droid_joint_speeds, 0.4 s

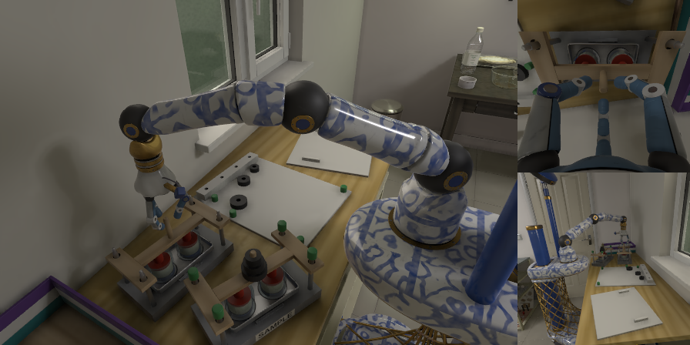R joints -34 56 -18 48 16 78 -29, 614 281 194, -1 1 -100, 66 75 0, 38, tips 0 -28 146, 23 13 147, -23 13 146. Torso joints 592. Base. Camera 102 694 744, 41 -71 -58, -88 -47 -5

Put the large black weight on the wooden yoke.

[0.11, -0.26, 0.02, 0.35, -0.06, -0.10, -0.33, 0.49, 0.000, -0.024, 0.000, 0.021, 0.012, 0.000, -0.020, 0.011, 0.000, 0.000, 0.000, 0.000, 0.000]
